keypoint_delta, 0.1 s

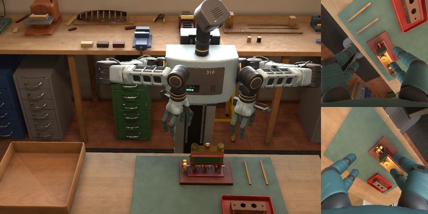R 63 898 1118, 1 100 0, 72 0 70, 70, tips 19 -43 131, 19 43 131, -19 42 131, -19 -43 131. L 311 898 1107, -1 100 0, -55 -1 -84, 69, tips 19 43 131, 19 -43 131, -19 -43 131, -19 42 131. Base. Camera 2026, 0 59 81, 100 0 0

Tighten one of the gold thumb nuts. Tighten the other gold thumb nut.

R477482496500499493496500509t500501500i500500500m500501500r500499500 L521481500490502505514500498t500500500i500499500m500499500r500501500 B500500500
